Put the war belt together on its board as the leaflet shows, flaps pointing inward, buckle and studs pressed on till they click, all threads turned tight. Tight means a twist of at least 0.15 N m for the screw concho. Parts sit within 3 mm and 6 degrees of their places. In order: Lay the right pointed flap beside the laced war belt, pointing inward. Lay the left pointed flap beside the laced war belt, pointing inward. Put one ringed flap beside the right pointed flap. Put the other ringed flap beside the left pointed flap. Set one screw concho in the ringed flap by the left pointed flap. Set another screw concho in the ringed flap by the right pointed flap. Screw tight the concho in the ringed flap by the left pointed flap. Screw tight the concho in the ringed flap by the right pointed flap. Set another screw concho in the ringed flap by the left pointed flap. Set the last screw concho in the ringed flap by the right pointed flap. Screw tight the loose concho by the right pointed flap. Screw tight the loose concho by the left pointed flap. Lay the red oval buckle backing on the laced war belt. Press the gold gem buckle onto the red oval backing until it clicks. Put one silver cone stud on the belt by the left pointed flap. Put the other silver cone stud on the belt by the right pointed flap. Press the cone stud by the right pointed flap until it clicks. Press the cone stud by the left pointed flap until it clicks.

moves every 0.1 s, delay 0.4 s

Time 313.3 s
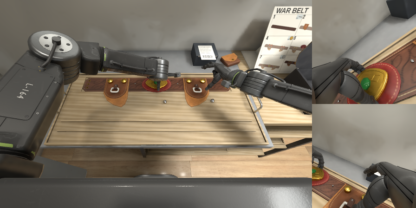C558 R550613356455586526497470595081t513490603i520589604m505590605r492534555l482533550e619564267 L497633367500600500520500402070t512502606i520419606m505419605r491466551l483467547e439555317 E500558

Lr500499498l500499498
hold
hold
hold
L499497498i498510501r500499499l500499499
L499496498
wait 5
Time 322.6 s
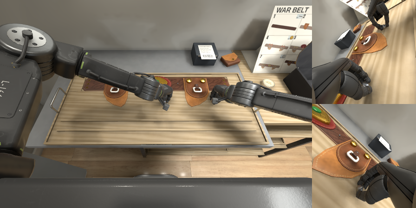C558 R563633341500600500500500600009t511526605i521548606m505549605r492534553l483533547e618565270 L507633340500600500436500423008t513472604i520455605m504449605r492466553l483467547e427551316 E500558

Rt504514496i498492497r500500498l500501498 Lt500487496m500508497r500500498l500500498
R499496499 L499497499m500509496r500499498l500499499
R499490499e500495501 L499491499m500508496l500499499
R495482502500498500500r500501499l500501499e500490504 L496482502t500490497
R489475506500495500500e498490508 L490475506t500492498i499501500m499507497r499499499l500499499
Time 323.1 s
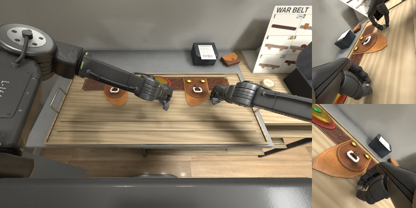C558 R563633340500600500500500600009t511526605i520548606m505549605r492533550l482533545e618565270 L507633340500600500436500423008t513473605i520456605m505450606r492466550l482467545e427551316 E500558

R477476514500490500500 L479476513500499500500
R464483522500485500500 L466483523500498500500
R454491530501480500500t502514496r500501499l500501499 L457492531500497499500m500507497
R449496534501478500500 L451497536500497499500
R447498535501477500500 L450498537500496500500t499491497i500502499e472498489
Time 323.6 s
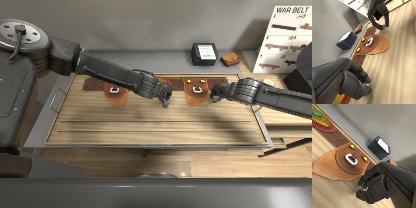C558 R561628342500600500497500600010t512526605i520548606m505549605r492534548l482534543e617562272 L505628341500600501436501423009t513473605i520455605m505449606r492465548l482465543e424545315 E500558

R447498535501476500500 L449499536500496500500t499489497i500503499m500508497e473504489
R447498534501476500500r499501499 L450499535500496500500t500488496m500509496e475506489
R448499534501477500500 L451501535500497500500i499503499e478510490
R456503529501481500500 L459505529501497500500t500488496e483513492
R469510520501486501500 L472511520e491514496
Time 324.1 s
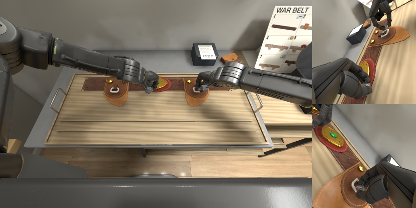C558 R543625354500600500469500595010t512526605i520548606m505549605r492535547l482535542e607564288 L488625354501600500439500421009t513473605i520455605m505449606r491464547l482465543e412543310 E500558

R483514510 L485514510e498515500
R494515503 L494514503
R499511500 L499510500t500490497i500502499
Lt499492498i500501500m500508497
hold
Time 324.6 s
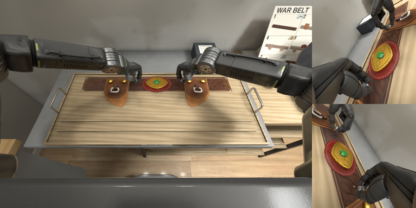C558 R525627366500600500444500583010t512526605i520548606m505549605r491536547l482535542e595566300 L472627366501600500442501418008t513472604i520455605m505449606r491464547l482465543e406547307 E500558

L500501498
hold
hold
hold
hold
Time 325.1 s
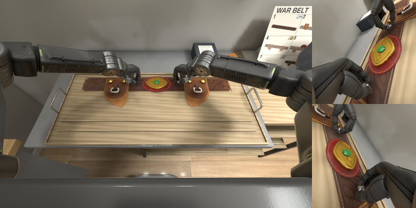C558 R524631367499600500443499582010t512526605i520548606m505549605r491536547l482535542e593567301 L471631367501600501442501418009t512473605i520455605m505449606r491464547l482465543e406550307 E500558

hold
R501500498 L501499499
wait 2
R500499499
L500500498
hold
Lt501491497m499508496
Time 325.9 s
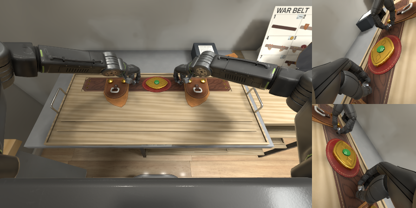C558 R524631367499600500443499582010t512526605i520548606m505549605r491536547l482535542e594567300 L471631367501600501443501418009t512473605i520455605m505449606r491464547l482465543e406550307 E500558

R499501499500500499500 L500500497499500500500
R499502498 L500501495499500501500
R499503498 L500502495
R500504498 L500504496
R500504499i498490496 L500505498
R500504499 L500505498
hold
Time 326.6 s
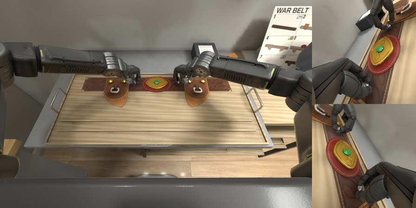C558 R524632367500600500443500582010t512526605i520548606m505549605r491536547l482535542e593568301 L471632366500600500443500418008t513473604i520455605m505450605r491464547l482465543e406550307 E500558

Lt499490497
Lt499489497i499502499m500508497
R500501499 L500502499t499488497i499503499
hold
hold
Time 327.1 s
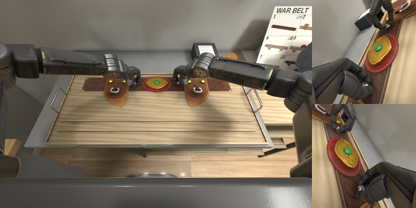C558 R524633367500600500443500582009t512526605i520548605m505549605r491536547l482535542e593568301 L471633366500600500443500418008t513473604i520455605m505450605r491464547l482465543e406551308 E500558

R501500498 L499502499t499487496i500502499
L498502499
R501499499 L498502498
R501499500
R500499500 L500502497
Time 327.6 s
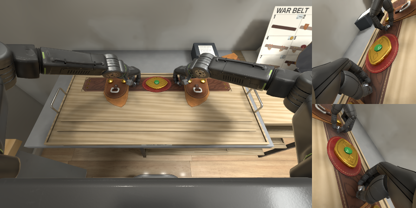C558 R524633367500600500443500582009t512527605i520548605m505549605r491536547l482535542e593569301 L471633366500600500443500418008t513473605i520456605m505451605r491464547l482465543e406551308 E500558

R499499500
L501502498
R498499499t502511497i498491497m501496498
L502502499
R498500498
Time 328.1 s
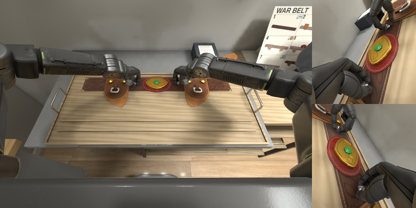C558 R524633367500600500443500582009t512527605i520549606m505549605r491536547l482535542e593569301 L471633366500600500443500418007t513473605i520456605m505450605r491464547l482465543e406551307 E500558

R499500497500499500500 L501501500
L500501501
R500500497t504513496i498491497m499494498 L499501501
R501499497 L498501500
Rt505513496 Lt498488496i499501499m500508497
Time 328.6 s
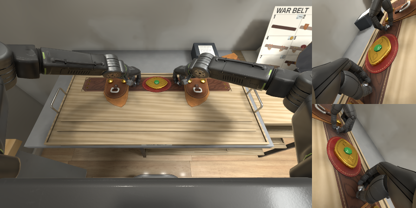C558 R524633367500600500443500582010t511526605i520548606m506549605r491536547l482535542e593569301 L472633366500600500443500418007t513473605i520456605m505450605r491464547l482465543e406551308 E500558

R502499498i498490496 L498500498
L498499497m500510495
R501499499 Lt498492498i500500501m500508497
L499499497i500501500m500508497
R499499499 L500499497t498492497i499502499m500509496
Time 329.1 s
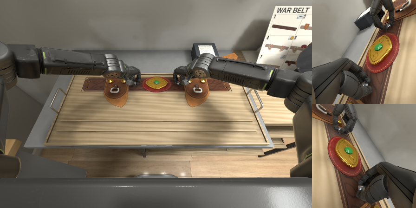C558 R524633366500600500442500582009t512527605i520549606m505549605r491536547l482535542e593568300 L471633366500600500442500418008t512472604i520456605m505449606r491464547l482465543e406551307 E500558

Lt498490497i499503499
Lt499490497i499503499m500511495
Lm500510495
Lt500490497
Li500502499
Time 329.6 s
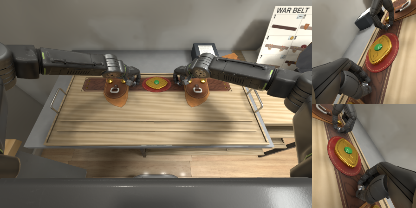C558 R524633367500600500442500582009t513527605i521548606m505549605r491536547l482535542e593569300 L471633366500600500443500418008t511472604i520455605m505448606r491464547l482465543e406551307 E500558

hold
hold
hold
R499499498 Lt501490497i499501500
hold
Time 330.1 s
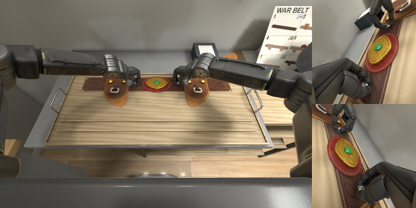C558 R524633367500600500442500582009t513527605i521548606m505549605r491536547l482535542e593569300 L471633366500600500443500418008t511472604i520456605m506448606r491464547l482465543e406551307 E500558

hold
Rt501506499i498495499m500497499 Lt501495499m499506498
Rt501500500i500500501m500499500 L500499498t499500500i501500500m500501500
Rt500499500i500501500m500501500 Lt500501500i500499500m500499500
Rt500499499i500501499m500502499 Lt500502500i500498500m500498500
Rt500498500i500502499m500502500 Lt500502500i500497500m500498500
Rt500498500i500503500m500503500 Lt500503500i500497500m500498500
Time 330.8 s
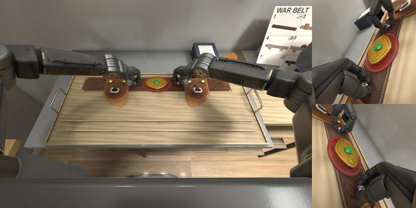C558 R524633367500600500442500582010t512526605i521549606m505549605r491536547l482535542e593569300 L471633366500600500443500418008t511472604i520455605m506447606r491464547l482465543e406551307 E500558

Rt501495500i500509500m500507500r500499503l500499503 Lt501505500i501489500m500495499r500500501l500501503
Rt500497500i499506500 Li500490500m500496499r500502505
Rt500499500m500504500r500498506l501498505 Lm500499499l500502505
Rm500501500r500499503l500499502 Lt501501500r500501502
Rl501498503 Lr500500502l500500502
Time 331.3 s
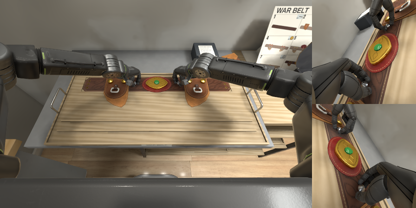C558 R524633367500600500442500582016t512523605i521552606m505553606r491536547l482535542e593569301 L471633366500600500443500418015t511475605i520452605m506444606r491464547l482465543e406551307 E500558

R500498498r500500502l501499502 Ll501500501
R500493498r500499502 L499493499l501500501
R500485499r500500502l500500501 L498485501r500500502l500500501
R500482499r500500502l500500501 L497482501l500500501
R500486499 L498486501r500500502l500500501
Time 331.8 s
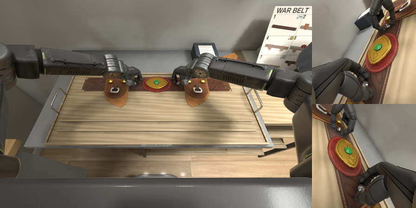C558 R524633367500600500442500582024t512521605i520557606m505558605r491534552l482533547e593569301 L471633366500600500443500418024t512479605i520443605m506442605r491466552l481467548e406551307 E500558

hold
Rl500501501
hold
hold
R500499499t500504500i500496500m500497500 Lt500497500i500502500m499503500
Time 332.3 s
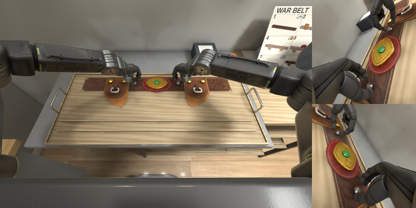C558 R524628367500600500442500582024t512521605i520557606m505558605r491534555l482532549e594566301 L471628367500600500442500418024t512479605i520443605m506442605r491466555l482467550e405548307 E500558

R501500499499501500500t500506500i500493500m500495500 Lt500495500i500505500m499505500
Rm500495500 Lt500495500
R500501499t500506500i500493500m500495500 L500500499t500495500i500505500m500505500
R500501499t500505500i500493500m500495500 L500501499t500495500i500505500m500505500
R500501499t500505500i500493500m500495500 Lt500495500i500505500m500505500
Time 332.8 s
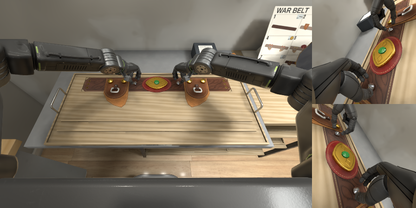C558 R524628367500600500442500582018t512524605i520554606m505555605r491534555l482533550e594566300 L471628367500600500443500418020t513476605i520444605m505445605r491466555l482467550e405548307 E500558

R500501499t500506500i500493499m500495500 L500502499t500495500i500505500m500505500
R500501499t500506500m500495500 Lt500495500i500505500m500505500
R500502499m500495500 L500502498t500495500i500505500m500505500
Rt500506498i499497499m500497499 Lm500501500
R500501499t502516493i498493497m500493496r500500498l500500498e498498502 L500501498t501489496i498506498m500505497r500500499
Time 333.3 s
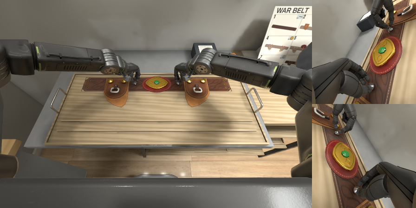C558 R524629367500600499443501582000t513533605i520543606m505547606r491534555l482533550e594567301 L470629367500600500443500418003t513468605i520453605m505453605r491466555l482467550e405548307 E500558

R500501499t502517493i497492497m500493496l501500498 L500501499t503475487i496512494m499512493r500500498l501500498
R500502499t502513495i498494497m500495497r500500497 L500502499t505465477i495518490m498518489r500500497
R500504499t501503499i499498499m499499500l501501498 L500504499t504472483i497516492m498514492
R500505499t501502499m499500500r500500498l500500498 L500505499t502482490i500512495m498508496r500500498l501500498e504500502
R500506499t501510496i498494498m499496498r500500498l500500498 L500506499t502490495i500505498m499503498r500500498
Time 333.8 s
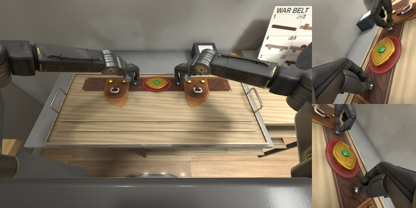C558 R524629367500600499443501582000t512538604i520542605m506543605r491534554l482533549e593566301 L470629367500600500443500418000t512462604i519457605m505457604r492466554l482467549e405549307 E500558

R500507499t503524487i496487494m499489493r500501498l500500498 L500507499t500501500i500500501m500499501r500500498l500500498
R500508499t506536476i494480489m498482489 L501507501t501501500i499498501m502498501r500500498l500500498
R500509500t506533478i493480489m499484490r500501498l500501498 L501508501t500503501i499499501m501498502r500499498
R500510501t505528484i494483492m499488493 L500509501t500500499i499502499m500500501r500499499l500499500
Rt504521488i496488494m499491494 L500509501t500503501i500499500m500498501r500499500
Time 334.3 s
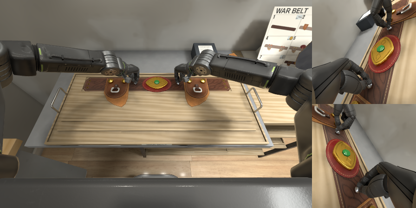C558 R525630368500600500443500582000t512539603i520541605m505543604r492534551l482533546e593567302 L470630368500600500443500418000t513458601i521459605m504460603r492466551l483467546e406549308 E500558

Rt503516492i497492496m500493496r500501500 Lt501499500i499501499m500499500r500500502l500500501
Rt502511496i498495498m500496498l500500501 Lm500499500l500500502
Rt501505498i499497498m499498499r500500501 Lt501498500i499501499r500500502
Rt501503499i500498499m500499500r500499502l501499502
Rr500499502l501499502 Lm501500500
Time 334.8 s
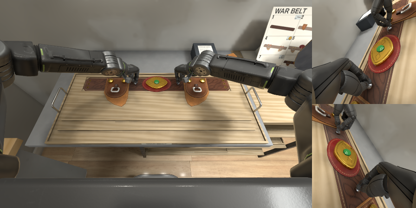C558 R524631368500600500443500582000t512541603i518538604m505541604r492535549l482534544e593567303 L470631368500600501443500418000t512460601i520459605m504459604r492466551l482466546e407550310 E500558

R499506501r500500502 L500506501t501498501i499502499m501501500
R499501501l500500501 L500501501
R499497501t501502499i500499500m500501500r500500501l500500501 L500497501t501500501i500499500m500499501r500500501
R499494501t501493501i501508502m500509501r500500502l500500501 L500495500t501509502i501493500m501491501l500500501
R499493499t501483501i502517502m500516501l500500501 L500494500t500519502i501484501m501483501r500500502l501501502
R500494498t501480501i501521501m500517501r500500502l500500501 Lt500522502i501483500m501482501l501501503
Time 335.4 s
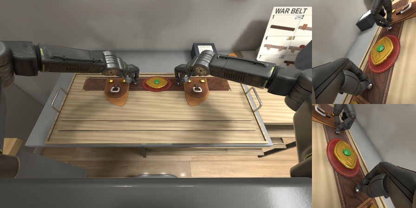C558 R525631368500600500443500582000t512539603i519538604m505541604r492534552l482533547e593567303 L470630368500600500443500418000t512459602i520459605m505459604r492465552l482466547e406549309 E500558

Ri500516500l500500501 Li500487500m500487501r500500502
Rt500492500i499510499m500505500r500500501l500500501 Ll500500501
R500500499r500500501l500500501 Lr500501501
L500501499
Rr500499501
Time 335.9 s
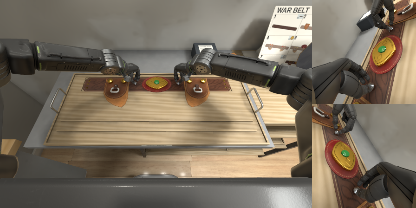C558 R524629367500600499443501582020t513523604i521554606m505558605r492534554l482533548e594566300 L470629367500600500443500418022t513477605i521443606m506443605r492466554l482467550e406548307 E500558

R500501499
R500502498 L500502498
R500504498 L500504498
R500507498l500499501 L500507498
R500509499 L500509499
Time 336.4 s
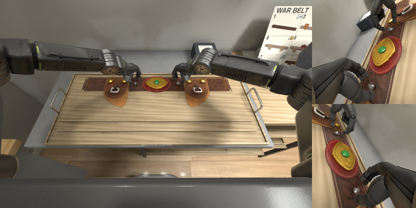C558 R524629367500600499443501582030t513518604i520561605m505560605r492534555l482533549e594566301 L470629367500600500443500418030t513482605i520440606m505439606r492466555l482467550e406548307 E500558

R500510499 L500509499
R500508499 L500508499
R499506499 L500506498
hold
hold
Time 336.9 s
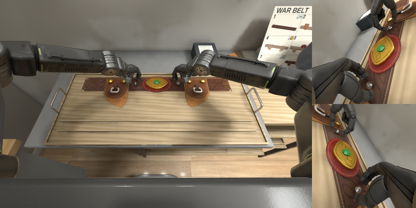C558 R524631367500600499443501582030t513518604i520561605m505560605r492533556l482533550e593568301 L470631367500600500443500418030t513482605i520440606m505439606r492466555l482467550e406550307 E500558

L500500499
Rt500505500i500495500m500495500 Lt500493500i500507500m500506500
L500500499
Ri500495500m500495500 Li499507500m500506500
Rt500504500i500495500m500495500 Lt500495500i499508500m500506500
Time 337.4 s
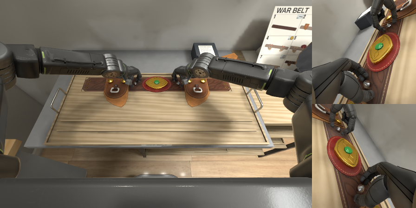C558 R524633367500600499443501582030t513518604i520561605m505560605r492533556l482532550e593569301 L470633367500600500443500418030t513482605i520440606m505439606r492466555l482467550e406551307 E500558

Rt500504500i500495500m500495500 Lt500495500i500507500m500506500
Rt500504500i500495500m500495500 Lt500495499i500508499m500506499
Rt500504500i500495500m500495500 Lt500498499i500504498m500502499
Rt500499500i500495500m500495500 Lt500491497i499507497m500504497r500500499l500500499
R500500498t500504499i500498499m500498499 Lt501483494i498510496m500507496r500500497l500500498
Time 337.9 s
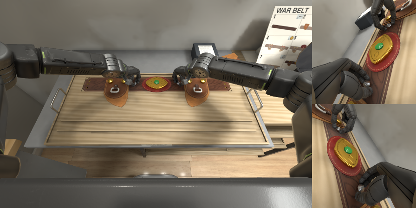C558 R524633367500600499443501582016t513524604i520553605m505553605r492533556l482532550e593569301 L470633367500600500443500418013t513474605i520449607m505448606r492466555l482467550e406551307 E500558

Rt501512496i499495498m500496497r500500498l501501498 Lt502479493i497512496m499509496
Rt502519494i498492497m500493496 L500500498l501500498
Rt502520493i498491497m499491496r500500497 Lr500500498l501499498
Ri498490496l500500498 Lt502481493m500509496r500500498
Ri498489496r500500498 Lr500500498l500500498
Rr500500498l500500498
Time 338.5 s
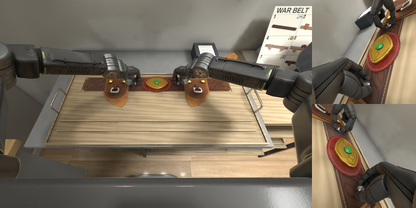C558 R524633367500600499443501582011t513526604i520550605m505550605r492533555l482533549e593569301 L471633367500600500443500418010t513473604i521451606m505449605r492466553l482467548e406551307 E500558

R500499499r500500498l501500498 Lr500500498l500500498
hold
Rr500500498l500500498
Lr500499498l500499499
hold
Rr500501498l500501499
hold
Lr499499499l500499499
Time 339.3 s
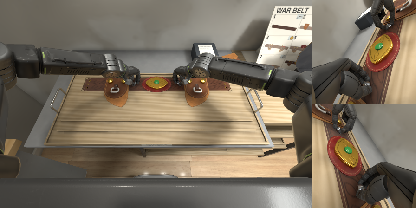C558 R524633367500600499443501582010t512527604i520550605m504549605r492533549l482533544e593569301 L471633367500600500442500418010t513472604i520451606m505449605r492466548l482466544e406551307 E500558

hold
Rr499501499l500501499
hold
hold
R500499500
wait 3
R500498499 L499498499
R500496499 L499497499
hold
L500497498i497513495r500499500
L500497498
hold
hold
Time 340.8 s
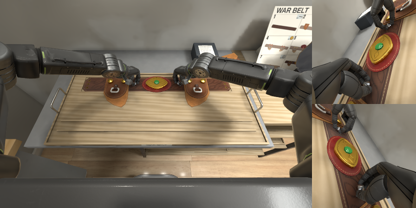C558 R524633367500600499443501582010t513527604i520550605m504549605r491535547l482535543e593568301 L470633367500600500442500418010t513472604i520451606m505449605r491465547l482465543e406551307 E500558

hold
hold
R500499499t501509497i499494498m500496498r500501500 L500499498t501490497i499507498m500504498
R500500499t501500500i500499500m500499500r500500499 L500500498t500499500i500501500m500501500
Rt500499500i500501500m500501500r500499500 Lt500501500i500499500m500499500
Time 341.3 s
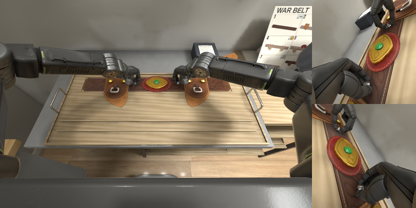C558 R524633367500600499443501582010t513528604i520551606m504549605r491535547l482535543e593568300 L470633367500600500443500418010t513472604i520451606m505449605r491464547l482465543e406551307 E500558

R500499498t500499500i500502500m500502500r500499500 Lt500502500i499499500m500499500
R500498498t500499500i500502500m500502500 L500498498t500502499i499498499m500498499
R500495498t500498500i500503500m500503500r500501500 L500496498t500503499i499498499m500498499
R500488499t500494500i500506500m500507500r500500503l500499503 L500489499t500506500i500490499m500492500r500501503l500502502
R501480498501500501500t500499500i500502500m501503500l500499502 L499480498500499499500t500502500i500495499m500497500
R506470497501503504500t500495500i500506500m501507500r500499506l501498505e512486495 L493470497501496496500t500506500i500492499m500493500l501502503e487484493
R514464495502507507500t500491500i500509500m501510500l500500503 L486464495502493492500t500510500i500491500m500490500r500501505l501501504e476485484
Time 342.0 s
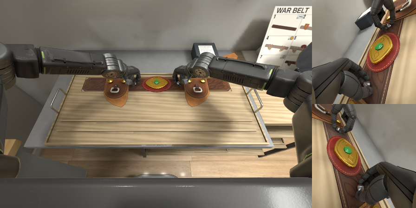C558 R524633367500600499443501582016t513525604i520554606m504552606r491535547l482535543e593568301 L470633367500600500443500418016t513475604i519448606m505446605r491464547l482465543e406551307 E500558

R521465494503511512500t500485500i500515499m500515499r500500502l500500503 L476465493504489488500t500515500i500486500m500485500e466493476
R527469492504514515500t500482500i500517499m500517499r500500502l500500501 L470469492504486485500t500517500i501484500m500483500r500501504
R530474491505516517500t500484500i500515500m500515500l500500501 L467474491505485483500t500515500i500486500m500486500r500500502l500500501
R532476492505516517500 L466477491504484482500i500491500m500492500l500500502
R532477492505516518500r500500502l500500501 L465478491505484482500r500500501
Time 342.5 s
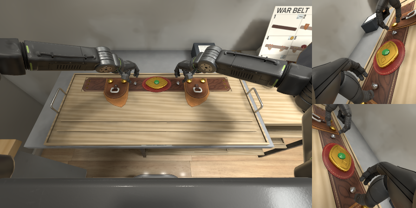C558 R528622366493600502449495586039t513514605i520565606m505565606r492534553l482534548e599564297 L467622366507600502448505414042t513487604i519433605m505433605r492466553l482467548e399546302 E500558

R532478492505516518500 L465478491505483482500
R532478491505517518500r500500501l501499501 L465478491505483482500
R531479491505516517500l501499501 L466479491505484483500
R528481492504514516500 L470481492504486485500
R523484493503512513500 L475485493503488487500
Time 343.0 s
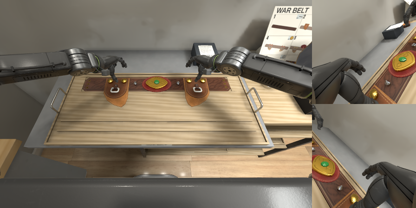C558 R541610364469594514475478594070t513498605i520580606m505580606r492534556l482534549e612563283 L453610363531594514475523406070t513502604i520419605m505420605r492466555l482467550e382551287 E500558

R514490496502508509500 L484490496502492491500
R507495497
hold
hold
hold
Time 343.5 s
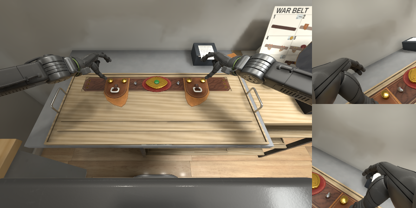C558 R550604362456586525496471595070t513498605i520580606m505580606r492534556l482533550e618563271 L443604362544586525496530405070t513502604i520419605m505420605r492466555l482467550e374555274 E500558

R500499499
hold
hold
hold
hold
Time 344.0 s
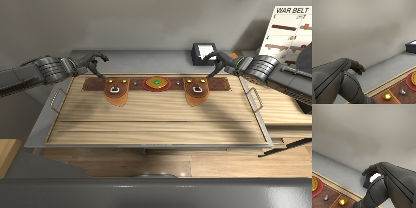C558 R550603362455585526498470595070t513498605i520580606m505580606r492534556l482533550e619563270 L442603361545585526498530405070t513502604i520419605m505420605r492466555l482467550e374555272 E500558

hold
hold
hold
hold
hold
